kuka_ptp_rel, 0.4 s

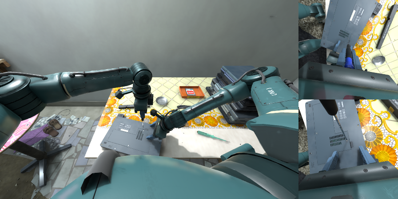R joints 81 54 -127 124 26 -31 49, 365 -130 39, 34 46 -82, 82 -57 2, 66. L joints 90 -2 -94 86 90 -87 155, 389 -100 191, 1 1 -100, 92 -40 0, 17. Torso joints 383. Base. Head -20 45. Camera 105 -28 573, 67 -24 -71, -34 -94 0

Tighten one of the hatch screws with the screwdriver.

R: GRIP(65.7)
L: PTP_REL {A1 0.12, A2 0.42, A3 -0.08, A4 0.83, A5 0.14, A6 0.06, A7 -43.59}
L: GRIP(0.0)
